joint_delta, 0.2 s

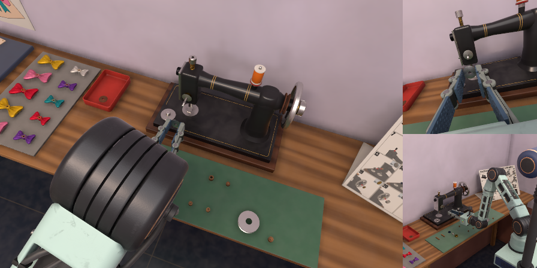R joints 21 54 17 132 -9 -85 -16, 624 -21 133, 99 0 -13, 1 -100 4, 25. Torso joints 378. Base. Camera 244 -183 750, 53 12 -84, 31 -95 6

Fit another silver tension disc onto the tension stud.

R499542503481486426509475 B500500500
